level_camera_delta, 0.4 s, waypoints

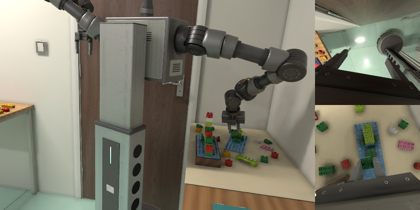R 436 418 1199, 27 90 34, 92 -13 -38, 30. L -464 70 1541, 0 100 0, 84 0 -55, 110. Base. Camera 496, 1 24 97, 100 -6 0

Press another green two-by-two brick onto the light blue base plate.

R498527460502505497470 L500500500 B500500500
